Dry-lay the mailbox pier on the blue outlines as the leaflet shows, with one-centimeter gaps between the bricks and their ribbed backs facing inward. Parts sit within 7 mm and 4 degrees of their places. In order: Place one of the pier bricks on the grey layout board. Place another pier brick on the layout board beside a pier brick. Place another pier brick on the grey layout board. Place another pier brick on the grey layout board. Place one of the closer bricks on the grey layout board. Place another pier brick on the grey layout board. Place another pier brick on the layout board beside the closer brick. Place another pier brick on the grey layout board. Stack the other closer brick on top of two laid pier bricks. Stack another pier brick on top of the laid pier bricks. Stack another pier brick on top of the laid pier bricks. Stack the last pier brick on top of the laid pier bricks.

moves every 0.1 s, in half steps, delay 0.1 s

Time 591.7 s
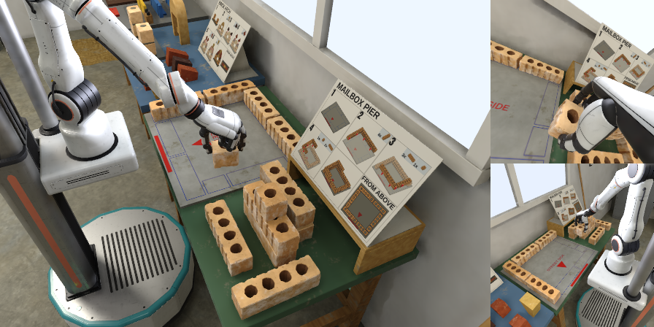C542 R481691480499599510599500516052t522517677i521617678m509564589r486561579l469559572e376561489

R466554520500472500500
R470556517500478500500
R476554512502484501500
R481550509502488501500
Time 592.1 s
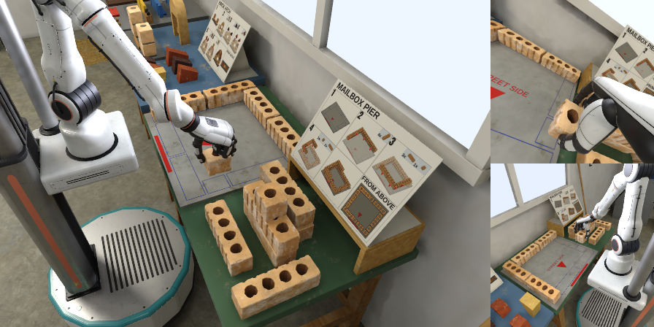C542 R474704484497600509594500534052t522517677i521617678m509564589r486561579l469559572e385563485

R489542504500494500500
R493528502500498500500
R497518500500498500500
R500508500
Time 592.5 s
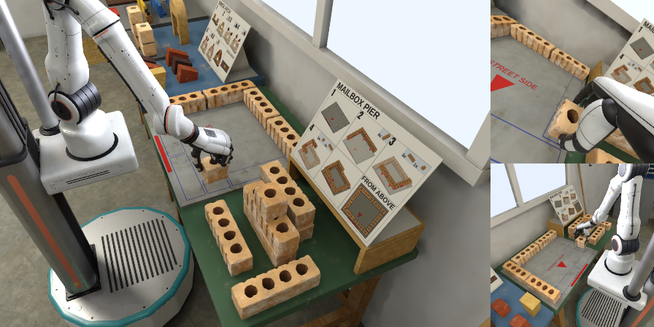C542 R472713485496599509592500538052t522517677i521617678m509564589r486561579l469559572e392565482

hold
R497496500
hold
hold
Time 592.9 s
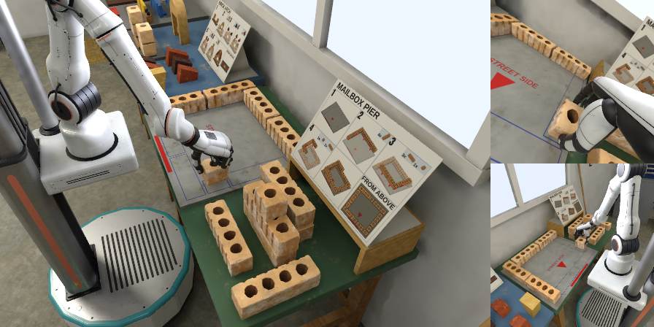C542 R472714485496599509592500539052t522517677i521617678m509564589r486561579l469559572e393565482

R500496500
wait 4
R500496500t501528496
hold
hold
R498508499501502498500
R498522499
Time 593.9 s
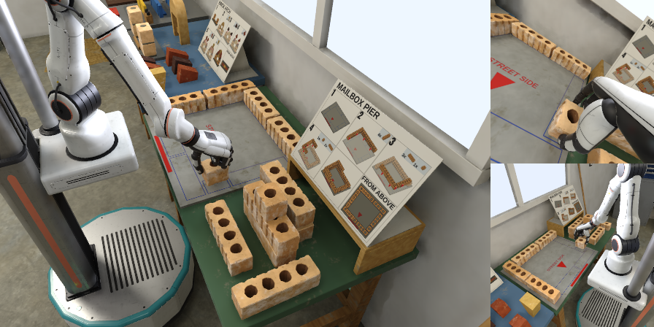C542 R472714485496599509592500539052t521517677i521617678m509564589r486561579l469559572e394565481

R497532500
R499532502498500499500
R499524502
R498514499
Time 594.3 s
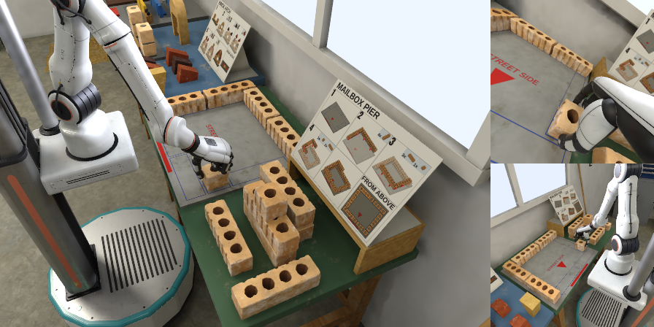C542 R472722485496599509592500538052t521517677i521617678m509564589r486561579l469559572e401568479

R498506499
hold
hold
hold
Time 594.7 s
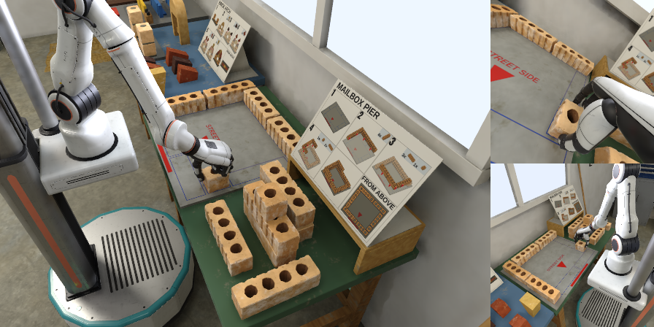C542 R472723485497600509592499538052t521517677i521618678m509564589r486561579l469559572e402568478

hold
R497502500t500514499i501486499
Rt500499500i500499500
R498500499i500501500
Rt500498500i500501500
Rt500498500i500501500
Rt500497500i500502500
Rt500491500i500508500m500499506r500500504l501498505
Rt500487500i500513500m500498510r500498505l500498504
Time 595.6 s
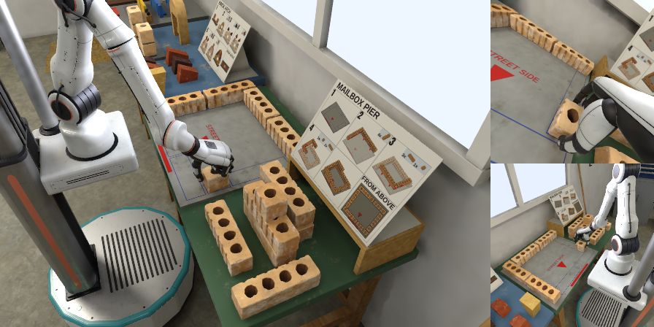C542 R472724485497600509592499538058t521513677i521622678m509564589r486561579l469559572e402569478

Rt500489500i500510500m500498510r500497510l501497508
Ri500504500m500500508l501499504
R499496502t500497500i500501500m500500506r500500505
R499482502t500493500i500506500r500500503l500500502
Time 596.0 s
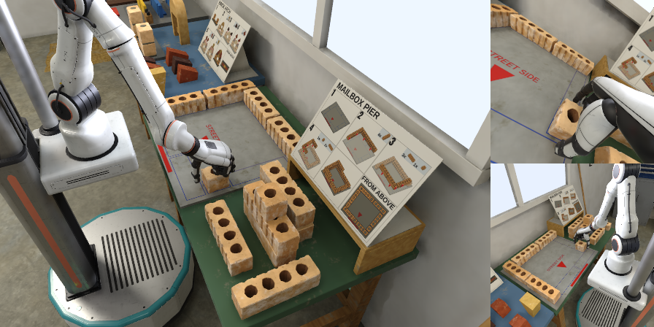C542 R472724485497600509592499538076t521500677i521633678m509562602r486558590l470556580e402568478

R500464500t500493500i500507500m500500502r500500503
R500446500t500495500l500500502
R502432497r500500502l501500503
R514422491
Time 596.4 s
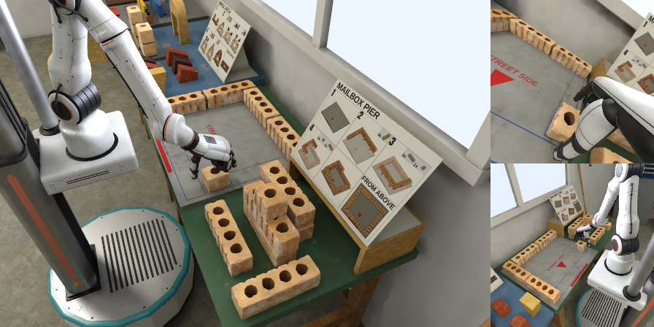C542 R472715485497600509593499538087t521493677i521640678m509562605r486558593l469556582e391564482

R528416479
R547424463
R562434449500500500500
R572450439
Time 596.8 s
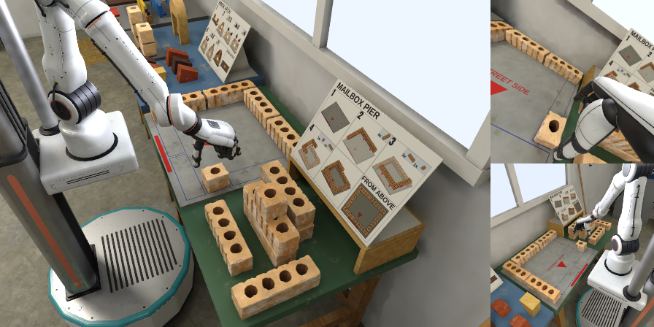C542 R480697479498600509593499538087t521493677i521640678m509562605r486558594l470556584e385563484

R573464435497500500500
R573474427
R570480425
R566486420497498498500
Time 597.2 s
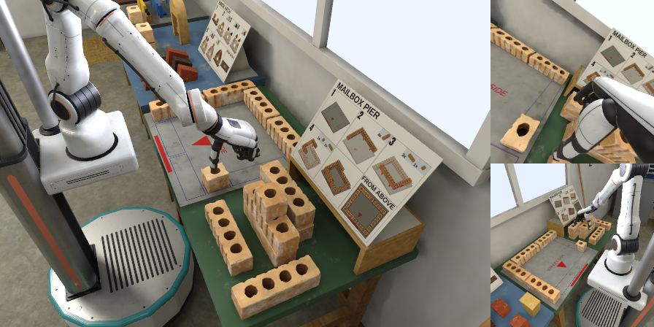C542 R496690463497600508592500538087t521493677i521640678m509562605r486558594l470556584e396567477

R563492417
R558496414
R555498409497500498500
R548498408
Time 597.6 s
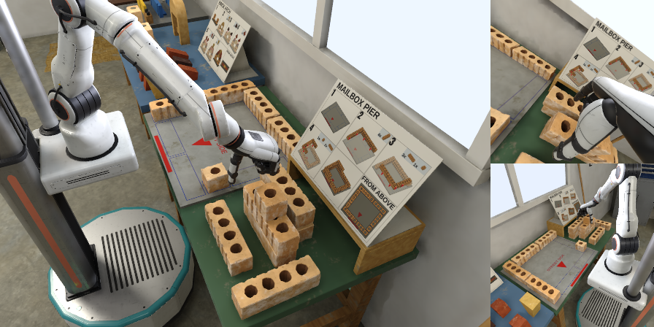C542 R510689444497600507592500539087t521493677i521640678m509562605r486558594l470556584e408574467

R544498406495500496500
R538498404
R534498400495500496500
R525500399
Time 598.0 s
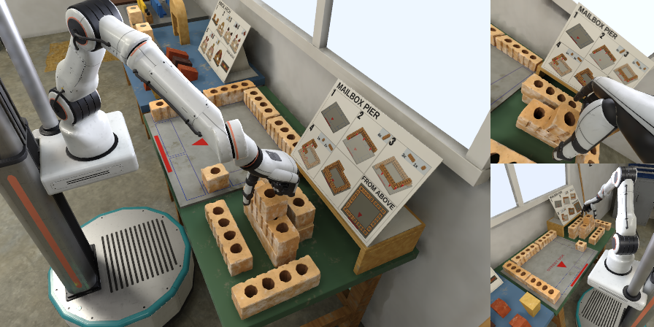C542 R519689423497600505592501540087t521493677i521640678m509562605r486558594l470556584e417584456

R515502399495500496500
R509508397
R501516401
R492532402495500496500
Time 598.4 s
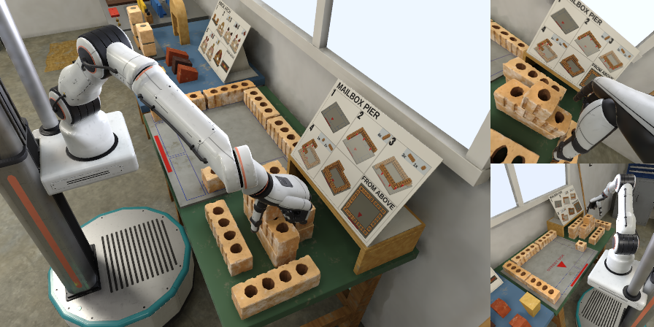C542 R522690400498600503592500540087t521493677i521640678m509562605r486558594l470556584e421597444

R487546413
R486560435
R486566455497500498500
R491562476
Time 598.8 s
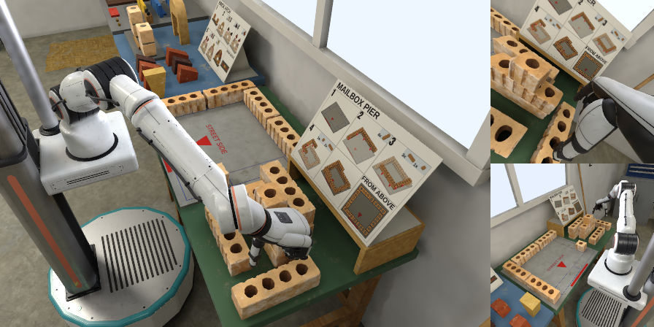C542 R520702383499600502591500540087t521493677i521640678m509562605r486558594l470556584e423609434

R494550488
R497538498
R497526500
R499514502
